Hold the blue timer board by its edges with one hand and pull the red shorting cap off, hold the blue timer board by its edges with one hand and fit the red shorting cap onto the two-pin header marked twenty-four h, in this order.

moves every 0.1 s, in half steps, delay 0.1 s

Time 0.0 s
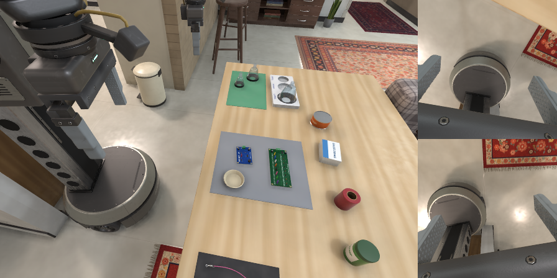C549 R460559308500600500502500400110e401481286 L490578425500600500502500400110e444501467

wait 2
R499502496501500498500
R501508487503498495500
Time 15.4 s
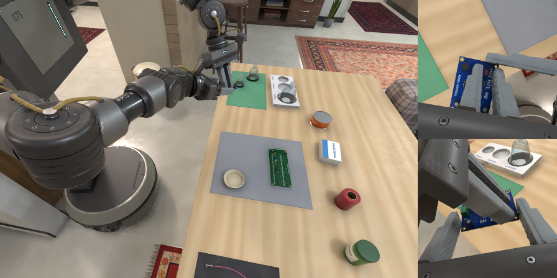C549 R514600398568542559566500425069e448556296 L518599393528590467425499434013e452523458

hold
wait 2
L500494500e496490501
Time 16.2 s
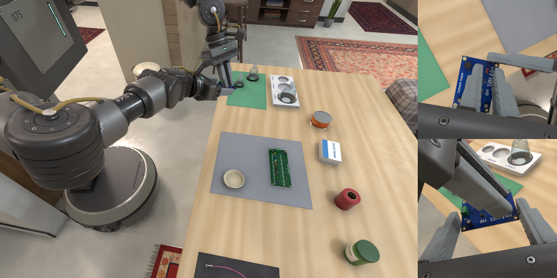C549 R514600397569542559565500424069e447556296 L517595394528590467425500434013e451519459

R507510480500510500500 L473448546
R513520457500520500500 L464444557
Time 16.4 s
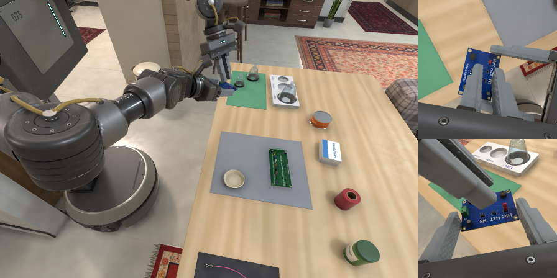C549 R515601395571542556562500422069e447557296 L514589400529590467425499434013e451515466

R518530437500530500500 L462448558e479448570
R525540415500538500500e484524479 L467460548501500502500
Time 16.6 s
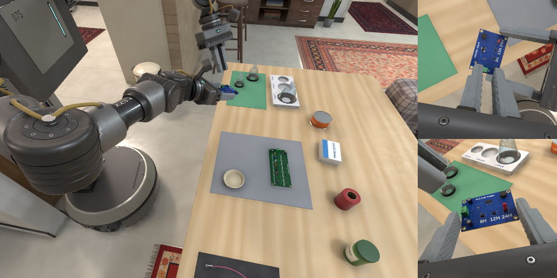C549 R517603390575542550556500417069e446559294 L511585404529590466425500434013e449510473

R528546404500544500500e484526479 L478474533
R530548397500546500500e486526485 L490486515
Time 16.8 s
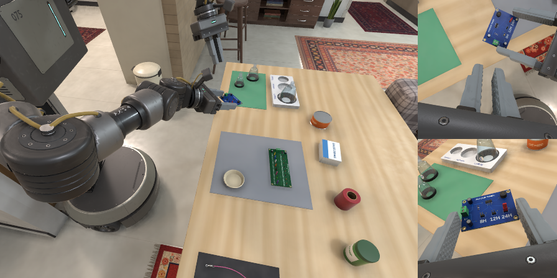C549 R520607381582542540544500410069e444561292 L508582408529590466425499434013e447507477

R530552395500548500500e486532487
R530550395500546500500e487532491 L500500500
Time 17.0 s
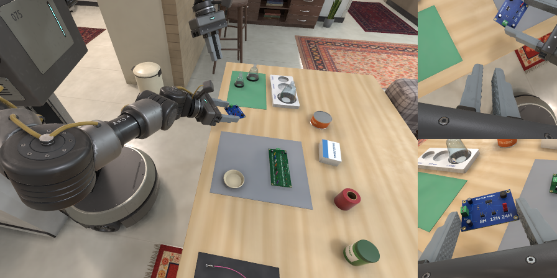C549 R523613371587543526529500404069e443564290 L508581408528590466425499434013e447506478

R527550398500546500500e491530496
R523548409499542498500
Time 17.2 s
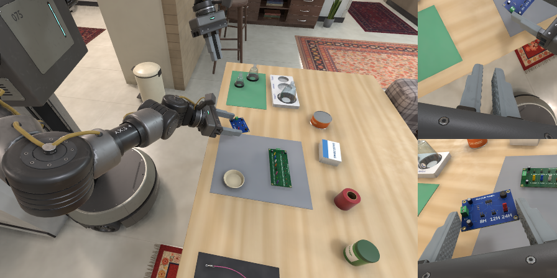C549 R526619358590543509510501401069e442567290 L508581408528590467425499434013e447506478

R519550423499536498500
R512552445498526501500
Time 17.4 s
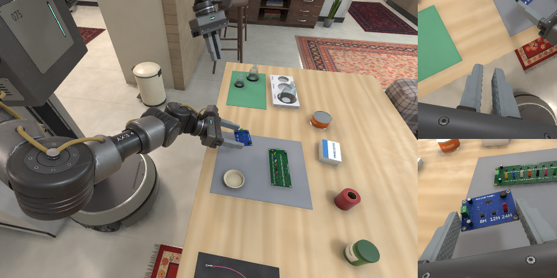C549 R528624351591542499499500400069e441570290 L508582408528590467425499434013e447506478

R507550465500516500500
R502540485500508500500
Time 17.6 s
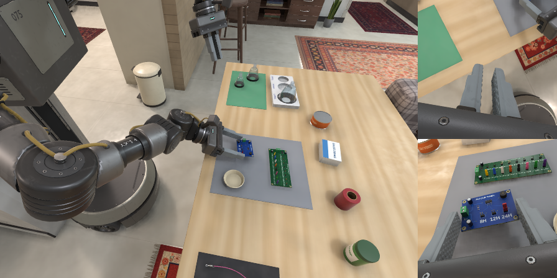C549 R529629348590542495494500400069e441573291 L508582408528590467425499434013e447506478

R500532494
R500516500e504502507
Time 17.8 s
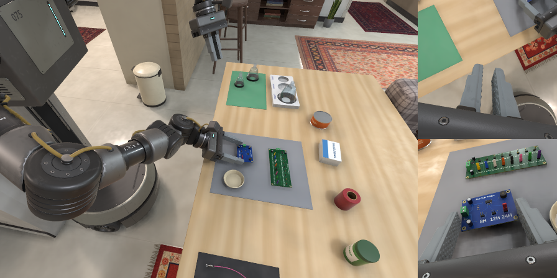C549 R529631348590542494493500400069e441575292 L508582408528590467425499434013e447506478

R500510500e506496507
Re502496501
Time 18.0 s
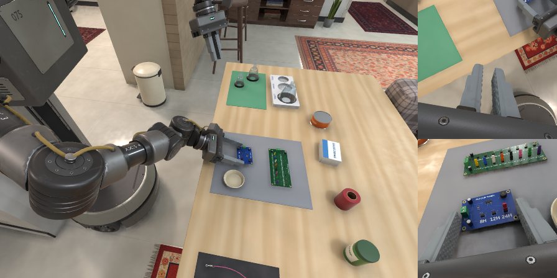C549 R529632348590542494493500400069e442574292 L508582408528590467425499434013e447506478

hold
hold
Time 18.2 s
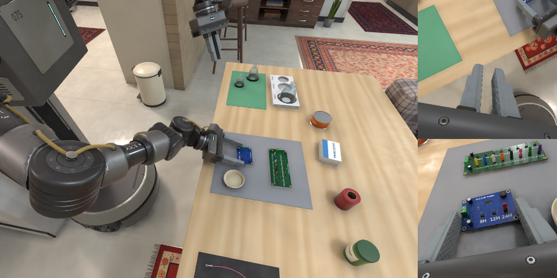C549 R529632348590542494493500400069e442574292 L508582408528590467425499434013e447507478

hold
R498500501500500500521
hold
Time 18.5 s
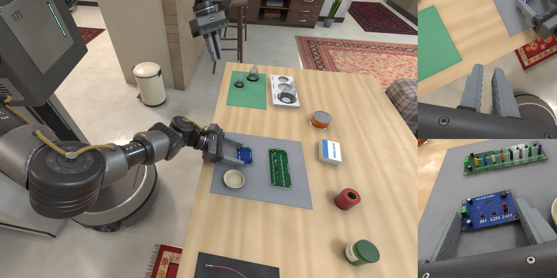C549 R529632348590542494493500400069e442574292 L508582408528590467425499434013e447506478

hold
hold
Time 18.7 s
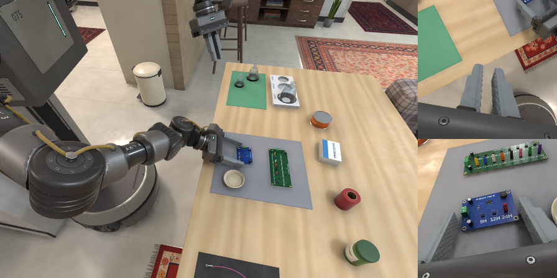C549 R529632348590542494493500400089e442574292 L508582408528590467425499434013e447506478

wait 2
R500496500
R500490500
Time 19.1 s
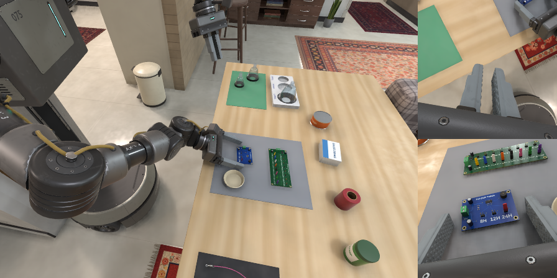C549 R529632348590542494493500400090e442574292 L508582408528590467425499434013e447506478

R494476502
R486460502
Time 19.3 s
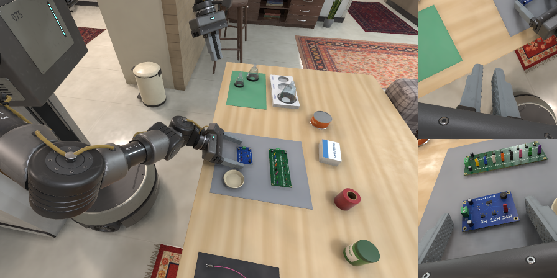C549 R529631348590542494493500400090e441574292 L508582408528590467425499434013e447506478

R471446501
R457438503e484482469
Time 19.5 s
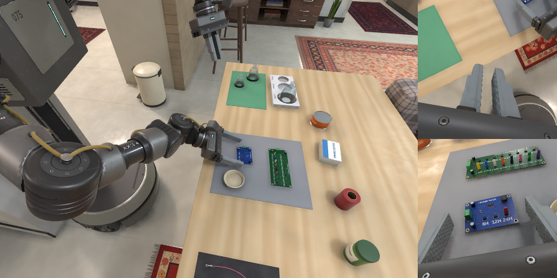C549 R526625348590542494493500400090e440573289 L508582408528590467425499434013e447506478

R455442504
R466456503
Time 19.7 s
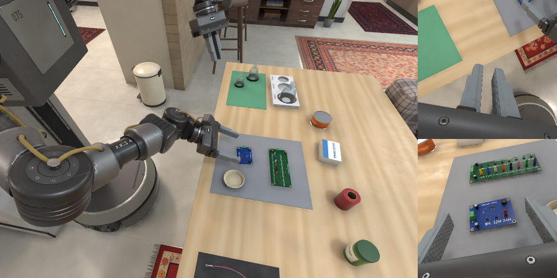C549 R521619348590542494493500400090e438571286 L508581408528590467425499434013e447506478

R478476502
hold
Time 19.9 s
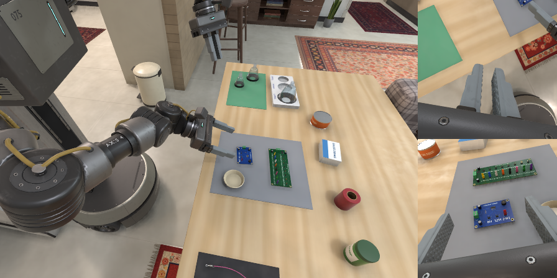C549 R519616349590542494494500400090e437572285 L508582408528590467425499434013e447506478

hold
hold
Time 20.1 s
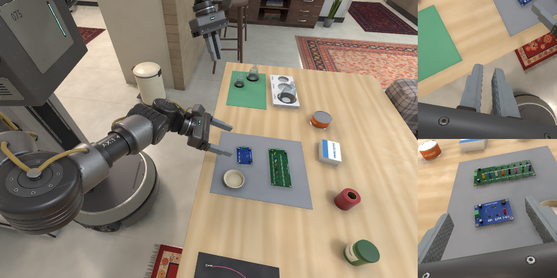C549 R519616349590542494493500400090e437572285 L508582408528590467425499434013e447506478

hold
hold
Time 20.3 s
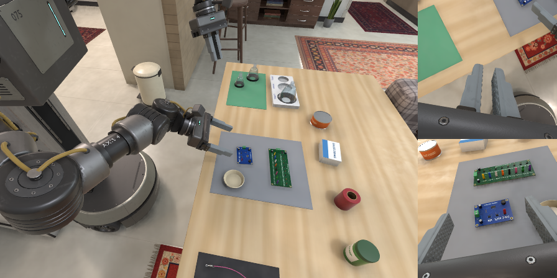C549 R519616349590542494493500400090e437572285 L508582408528590467425499434013e447506478

hold
hold
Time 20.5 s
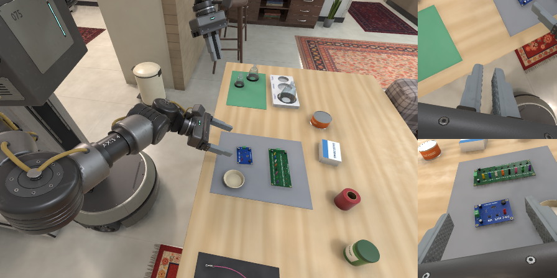C549 R519616349590542494493500400090e437572285 L508582408528590467425499434013e447506478

hold
hold
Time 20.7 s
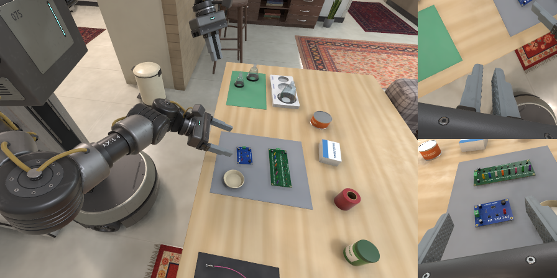C549 R519616349590542494493500400090e437572285 L508582408528590467425499434013e447506478

hold
hold
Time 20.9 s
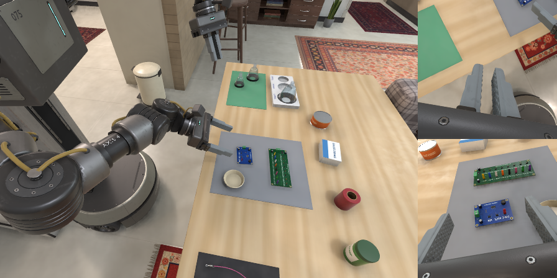C549 R519616349590542494493500400090e437572285 L508582408528590467425499434013e447506478

done
